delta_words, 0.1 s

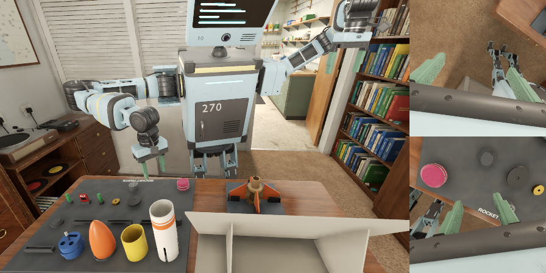R -193 420 555, 0 100 0, -77 1 -64, 55. L 511 101 732, 0 100 0, -97 0 -23, 110. Base. Camera 521, -1 45 89, 100 2 0

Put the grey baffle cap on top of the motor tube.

R left 57 down 10 away 10 tipaway 0 L right 0 tipaway 0 B500500500
